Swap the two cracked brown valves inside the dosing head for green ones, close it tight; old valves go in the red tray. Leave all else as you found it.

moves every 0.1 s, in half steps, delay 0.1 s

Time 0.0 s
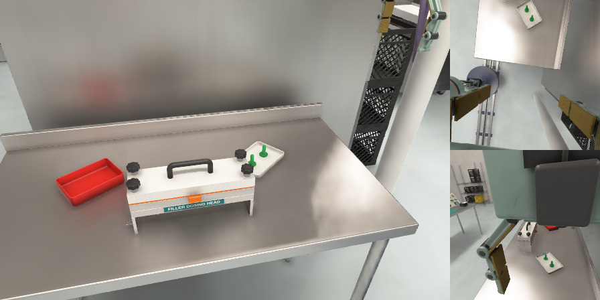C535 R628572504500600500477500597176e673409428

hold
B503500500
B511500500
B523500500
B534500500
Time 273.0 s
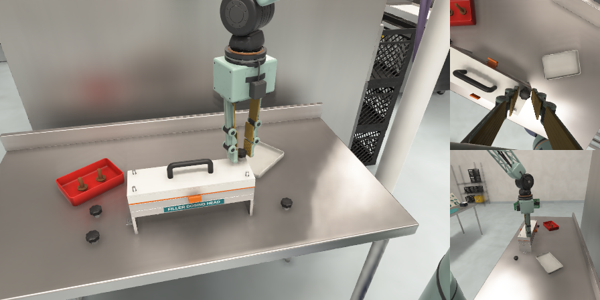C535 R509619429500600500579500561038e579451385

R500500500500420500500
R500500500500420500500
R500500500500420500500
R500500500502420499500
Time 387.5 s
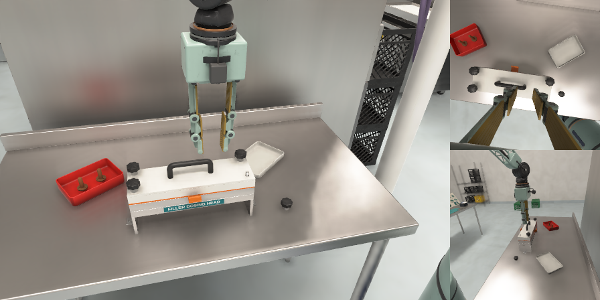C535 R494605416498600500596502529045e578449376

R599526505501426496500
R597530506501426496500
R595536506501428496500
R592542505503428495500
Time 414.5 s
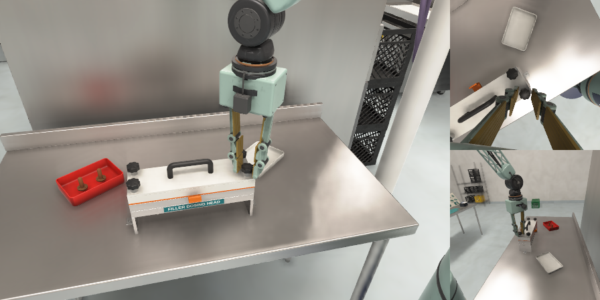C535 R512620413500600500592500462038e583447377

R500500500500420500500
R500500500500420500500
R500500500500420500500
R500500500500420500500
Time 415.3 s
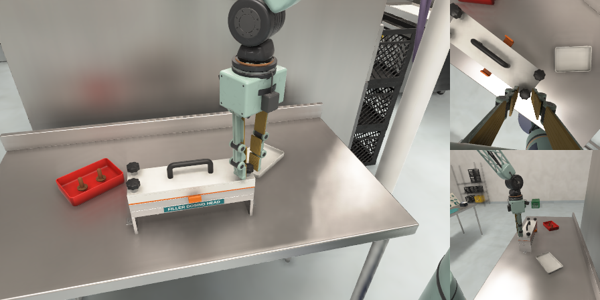C535 R512620413500600500569500572038e583447377

R500500500500420500500
R500500500502420499500
R500500500502420499500
R500500500500420500500
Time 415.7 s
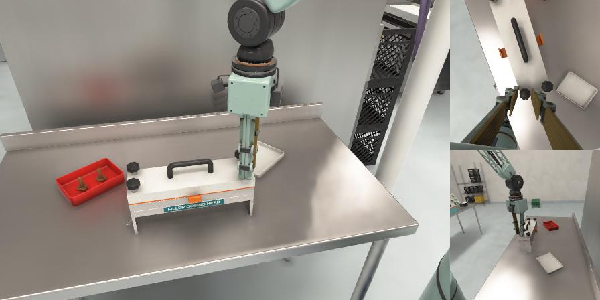C535 R512620414500600500515500599038e583447377

R501500502500420500500
R500500500500420500500
R500500500500420500500
R500500500500420500500
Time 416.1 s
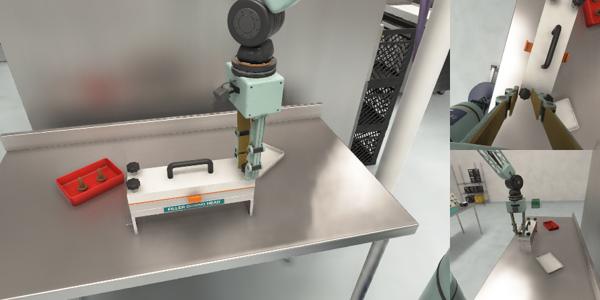C535 R513620413500600500457500590038e583447377

R500500500500420500500
R500500500500420500500
R498500501500420500500
R500500500500418500500
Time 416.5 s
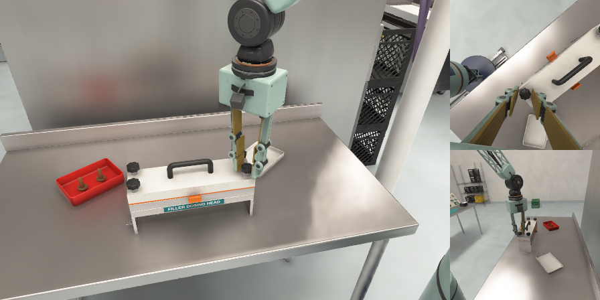C535 R512620414500600500413500550038e583447377

R500500500500418500500
R500500500500420500500
R500500500500420500500
R500500500500432500462
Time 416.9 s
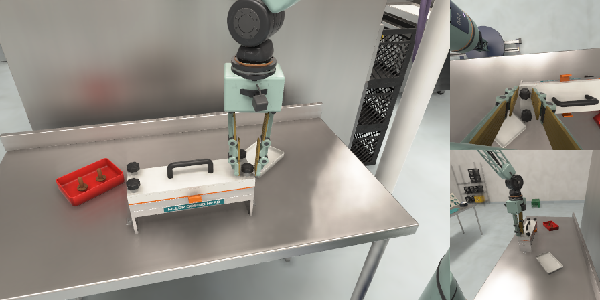C535 R512620414500600500400500492038e583447377

R500500500500486500500
R500500500500546500500
R500500500500578500500
R500500500500584500500
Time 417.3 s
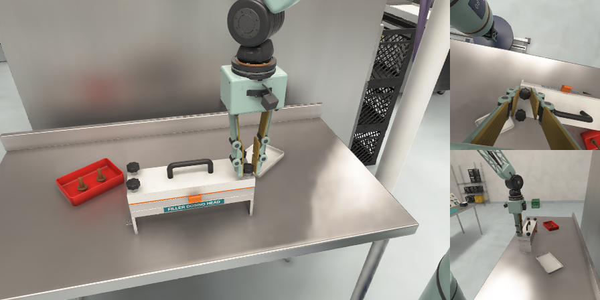C535 R512620414500600500402500479030e582448377

R500500500500582500500
R500500500500582500500
R500500500500580500500
R500500500500580500500
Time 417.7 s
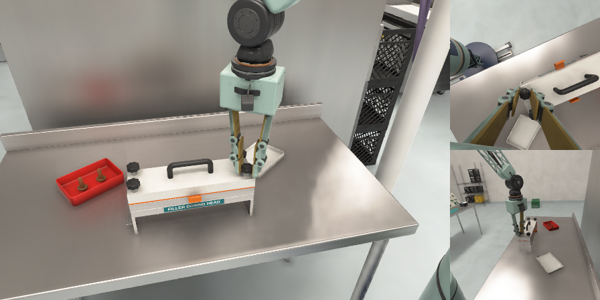C535 R512620414500600500408500539030e582448377

R500500500500580500500
R500500500500582500500
R500500500500582500500
R500500500500580500500
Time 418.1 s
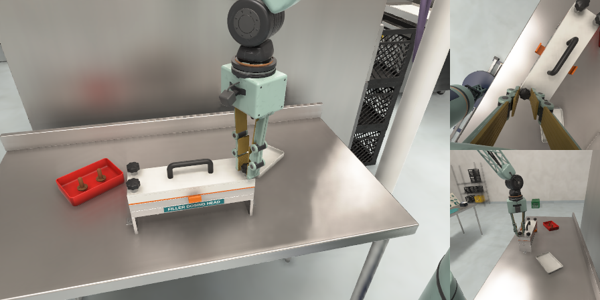C535 R512620414500600500446500584030e583448377

R500500500500580500500
R500500500500580500500
R500500500500580500500
R500500500500582500500
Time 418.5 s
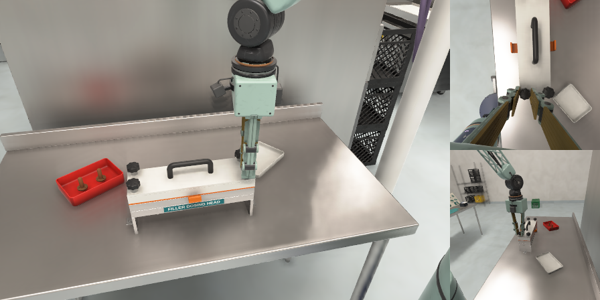C535 R513620413500600500503500600030e583448377

R500500500500582500500
R500500500500580500500
R500500500500580500500
R500500500500582500500
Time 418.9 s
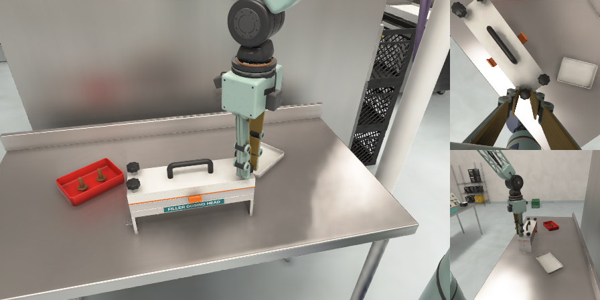C535 R512620413500600500559500580030e583448377

R500500500500580500500
R500500500500580500500
R500500500500580500500
R500500500500580500500
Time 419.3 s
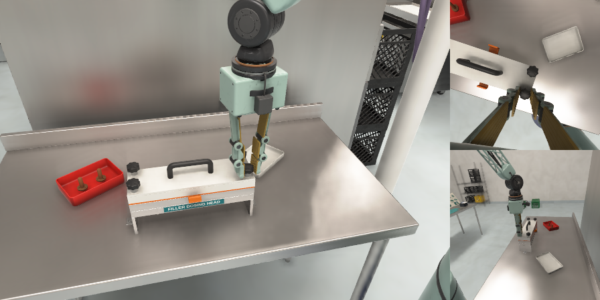C535 R512620413500600500595500532030e583448377

R500500500500580500500
R500500500500582500500
R500500500500582500500
R500500500500582500500
